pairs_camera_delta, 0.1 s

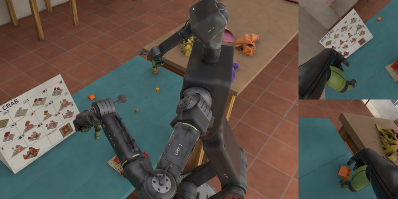R 41 -201 1980, -4 75 65, 17 -64 75, 28, tips 15 17 125, 15 76 125, 7 43 75, -10 40 66, -22 39 60. L -217 124 1116, -3 75 66, 74 46 -49, 25, tips 14 -19 124, 15 -75 125, 6 -43 74, -10 -40 66, -21 -39 60. Base. Camera 1164, 4 -76 -65

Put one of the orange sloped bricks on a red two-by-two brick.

R: position x=+2 y=+0 z=+1 rotation rx=-0.1 ry=+0.4 rz=+0.3 grip=-8 thumb thumb_x=+0 thumb_y=+6 thumb_z=+0 index index_x=+0 index_y=-4 index_z=+0 middle middle_x=+0 middle_y=+0 middle_z=+0 ring ring_x=+0 ring_y=+0 ring_z=+0 little little_x=+0 little_y=+0 little_z=+0 | L: position x=+0 y=+0 z=+0 grip=-1 thumb thumb_x=+0 thumb_y=+0 thumb_z=+0 index index_x=+0 index_y=+0 index_z=+0 middle middle_x=+0 middle_y=-1 middle_z=+0 ring ring_x=+0 ring_y=+0 ring_z=+0 little little_x=+0 little_y=+0 little_z=-1 | base forward=+0 left=+0 turn_left=+0.0
